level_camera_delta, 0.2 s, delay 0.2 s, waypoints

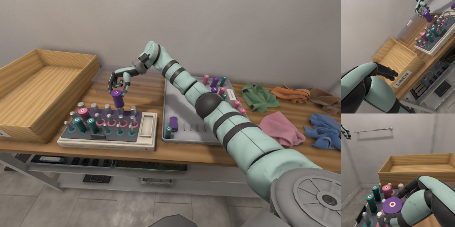R -170 329 393, -20 66 -73, -96 0 26, 20, tips 13 16 105, 13 60 105, 6 38 52. L -537 205 24, 0 100 0, -6 0 -100, 81, tips 13 10 103, 18 -89 104, 3 -90 105. Base. Head -27 37. Camera 1299, 7 73 68, 100 -9 0

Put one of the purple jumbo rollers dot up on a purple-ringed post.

R500528500501500500484t501512498i501489498m500500501 L500500500 B500500500 E504500
